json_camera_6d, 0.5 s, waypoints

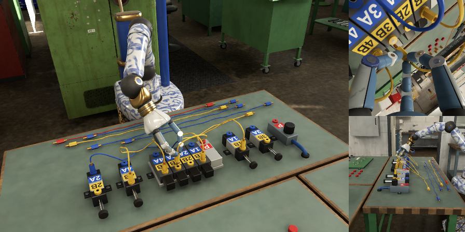R 4 114 928, 55 83 2, 56 -35 -75, 10, tips 0 -17 146, 9 3 144, -10 5 146. Base. Camera 701, -3 -85 -53
{"arm": {"position": [0.004, 0.114, 0.928], "rotation": [0.615, -0.424, 0.665, 0.563, -0.354, -0.747], "gripper": 0.010, "thumb": [0.000, -0.017, 0.146], "index": [0.009, 0.003, 0.144], "middle": [-0.010, 0.005, 0.146]}, "base": [0.000, 0.000, 0.000]}

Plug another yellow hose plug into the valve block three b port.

{"arm": {"position": [0.004, 0.121, 0.934], "rotation": [0.612, -0.473, 0.633, 0.522, -0.359, -0.773], "gripper": 0.000, "thumb": [0.000, -0.017, 0.146], "index": [0.001, 0.002, 0.141], "middle": [-0.003, 0.004, 0.143]}, "base": [0.000, 0.000, 0.000]}
